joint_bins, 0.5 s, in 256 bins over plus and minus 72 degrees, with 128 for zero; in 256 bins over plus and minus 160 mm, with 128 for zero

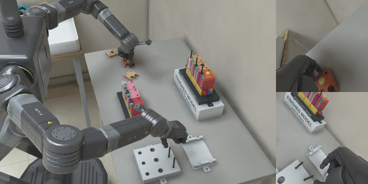R joints 107 56 -120 95 92 -34 7, 547 -262 124, 1 1 -100, 85 52 1, 17, tips 15 25 124, 15 69 126, 6 44 74, -10 40 66, -21 39 59. L joints 82 55 -106 101 60 -99 150, 419 389 15, -1 0 -100, 16 -99 0, 34, tips 15 -12 124, 16 -78 126, 6 -44 72, -10 -40 64, -21 -40 58. Torso joints 278. Base. Camera 381 -965 1037, 5 73 -68, 100 -7 -1

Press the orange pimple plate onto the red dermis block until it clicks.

128 128 128 128 128 128 128 44 128 128 128 128 128 128 128 128 128 128 128 128 128 128 128 140 125 129 144 132 117 123 50 128 123 127 128 131 127 128 128 124 128 128 125 128 128 125 127 128 128 128
